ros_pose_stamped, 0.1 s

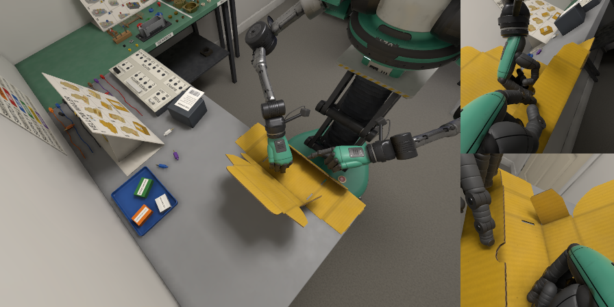R 484 -37 817, 2 1 -100, 54 84 2, 0, tips 21 44 80, 17 49 124, 6 44 74, -10 40 67, -22 39 60. L 379 72 825, 26 -27 -93, -62 69 -37, 0, tips 33 -78 94, 27 -114 120, 5 -41 64, -10 -38 59, -22 -37 55. Base. Camera 801 145 1559, -26 -42 -87, -72 69 -12
right_pose: {position: {x: 0.4845, y: -0.0374, z: 0.8166}, orientation: {x: 0.283, y: 0.959, z: 0.008, w: 0.007}}
right_gripper: {position: 0.0000}
right_thumb: {thumb_x: 0.0210, thumb_y: 0.0444, thumb_z: 0.0801}
right_index: {index_x: 0.0171, index_y: 0.0488, index_z: 0.1244}
right_middle: {middle_x: 0.0061, middle_y: 0.0437, middle_z: 0.0744}
right_ring: {ring_x: -0.0099, ring_y: 0.0405, ring_z: 0.0665}
right_little: {little_x: -0.0221, little_y: 0.0390, little_z: 0.0595}
left_pose: {position: {x: 0.3786, y: 0.0721, z: 0.8252}, orientation: {x: -0.355, y: 0.915, z: -0.174, w: 0.074}}
left_gripper: {position: 0.0000}
left_thumb: {thumb_x: 0.0329, thumb_y: -0.0782, thumb_z: 0.0942}
left_index: {index_x: 0.0268, index_y: -0.1140, index_z: 0.1199}
left_middle: {middle_x: 0.0052, middle_y: -0.0406, middle_z: 0.0636}
left_ring: {ring_x: -0.0100, ring_y: -0.0377, ring_z: 0.0591}
left_little: {little_x: -0.0219, little_y: -0.0374, little_z: 0.0548}
base: {forward: 0.0000, left: 0.0000, turn_left: 0.000}

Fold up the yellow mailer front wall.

right_pose: {position: {x: 0.4823, y: -0.0386, z: 0.8025}, orientation: {x: 0.282, y: 0.959, z: 0.000, w: 0.002}}
right_thumb: {thumb_x: 0.0210, thumb_y: 0.0445, thumb_z: 0.0802}
right_index: {index_x: 0.0151, index_y: 0.0608, index_z: 0.1274}
right_middle: {middle_x: 0.0061, middle_y: 0.0437, middle_z: 0.0743}
right_ring: {ring_x: -0.0097, ring_y: 0.0404, ring_z: 0.0667}
right_little: {little_x: -0.0221, little_y: 0.0391, little_z: 0.0595}
left_pose: {position: {x: 0.3776, y: 0.0733, z: 0.8229}, orientation: {x: -0.358, y: 0.915, z: -0.171, w: 0.070}}
left_thumb: {thumb_x: 0.0331, thumb_y: -0.0786, thumb_z: 0.0946}
left_index: {index_x: 0.0252, index_y: -0.1107, index_z: 0.1214}
left_middle: {middle_x: 0.0053, middle_y: -0.0406, middle_z: 0.0635}
left_ring: {ring_x: -0.0101, ring_y: -0.0382, ring_z: 0.0594}
left_little: {little_x: -0.0213, little_y: -0.0377, little_z: 0.0545}
base: {forward: 0.0001, left: 0.0001, turn_left: 0.000}
